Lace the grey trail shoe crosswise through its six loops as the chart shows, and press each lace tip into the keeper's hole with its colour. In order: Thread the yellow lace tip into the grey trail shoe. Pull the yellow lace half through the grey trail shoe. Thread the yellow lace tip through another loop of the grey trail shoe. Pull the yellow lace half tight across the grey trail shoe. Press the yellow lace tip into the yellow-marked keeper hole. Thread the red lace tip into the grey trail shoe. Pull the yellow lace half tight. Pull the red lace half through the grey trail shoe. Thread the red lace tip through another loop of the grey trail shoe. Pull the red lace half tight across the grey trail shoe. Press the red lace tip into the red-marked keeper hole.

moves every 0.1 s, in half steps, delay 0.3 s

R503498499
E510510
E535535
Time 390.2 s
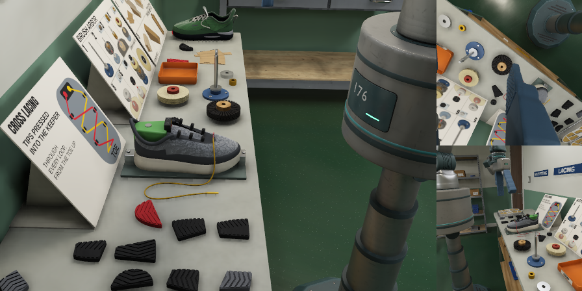C533 R537582554501600499534499406090e579444512

E568567
E596595
E609607
E601600
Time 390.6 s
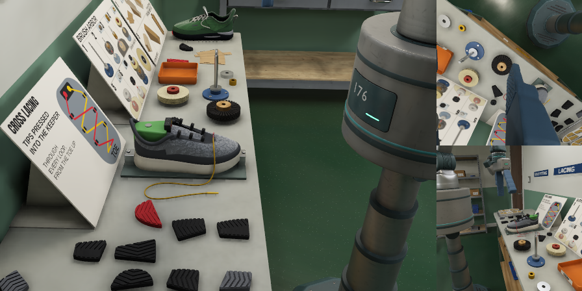C533 R537582554501600499534499406090e579444512

E575573
hold
hold
hold
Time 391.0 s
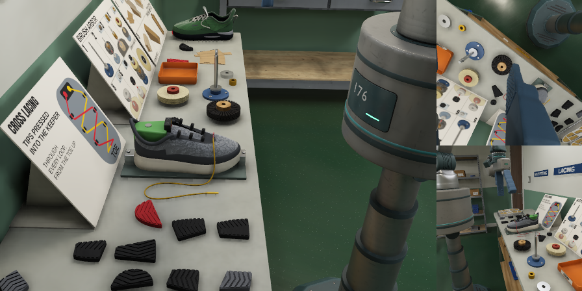C533 R537582554501600499534499406090e579444512

hold
hold
hold
hold
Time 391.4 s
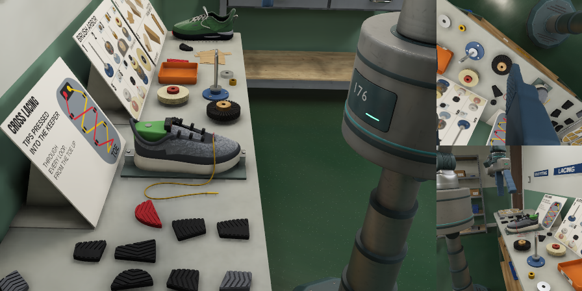C533 R537582554501600499534499406090e579444512

B496501500
B484505500
R507496498 B469510500
B459513500
B456514500
B462512500
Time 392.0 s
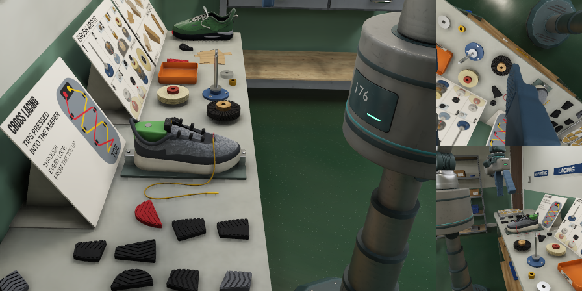C533 R537583554501600499534499406090e582444512

B475508500
hold
hold
hold
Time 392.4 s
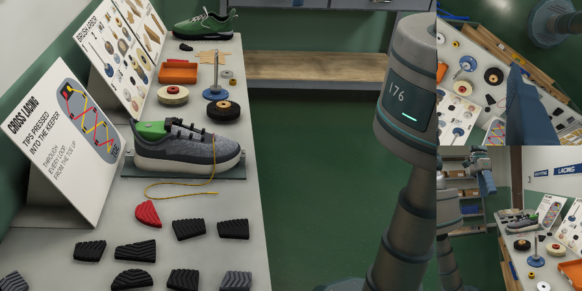C533 R559582555500600499534499406090e600443513

hold
hold
hold
hold
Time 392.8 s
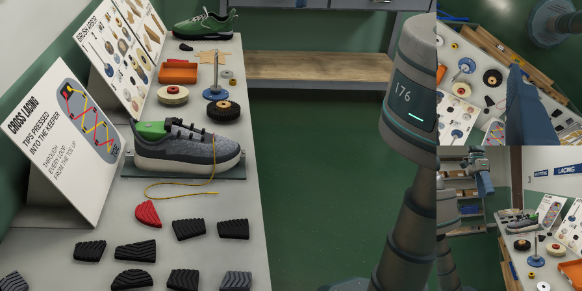C533 R560583555501600499534499406090e602444513

hold
R503500499
R505506498e499510502
R505518498e499524502
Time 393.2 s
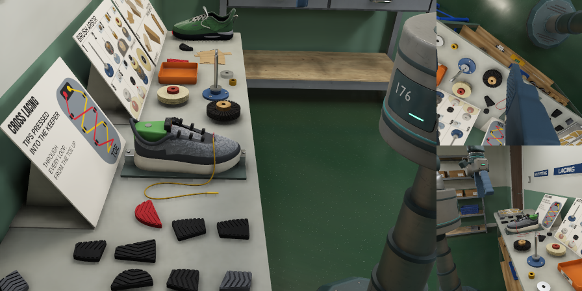C533 R561582555501600499534499406090e602444513

R503532499e499536502
R503542499e497544503
R503550499e494548506
R503546499e496546505
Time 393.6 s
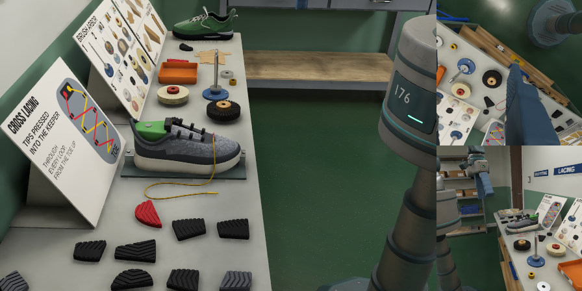C533 R561585555501600499534499406090e602446513

R503542499e497544503
R503536497e499542502
R503536497e499542502
R503538499e499542502
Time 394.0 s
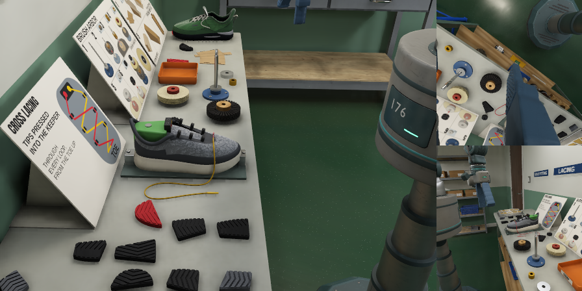C533 R560595555501600499534499406090e601455514

R504540499e499544504
R504540499e499544502
R503540499e499544502
R503540499e497544501
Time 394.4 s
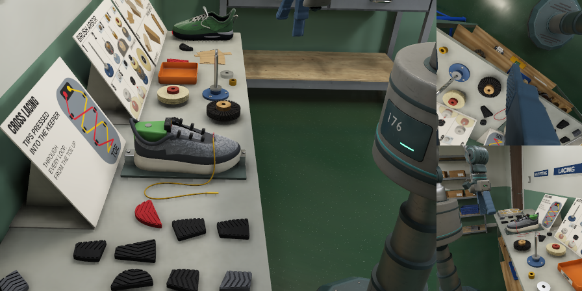C533 R560604555501600499534499406090e601464514

R503538499e499542502
R503536499e500542500
R503534499e500542500
R503530499e503538497
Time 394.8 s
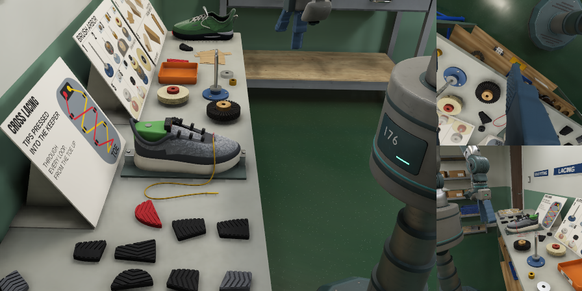C533 R560613555501600499534499406090e601474514

R503520499e503530497
hold
hold
hold
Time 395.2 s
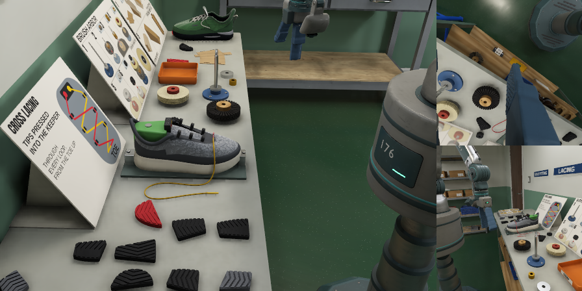C533 R560621555501600499534499406090e602482513

hold
hold
hold
hold
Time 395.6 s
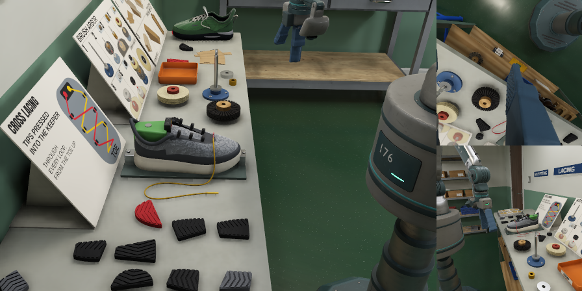C533 R560622555501600499534499406090e602484513

Re503506499
R503496499e506510496
Re507512492
Re508512490
Re510516491
Re511520487
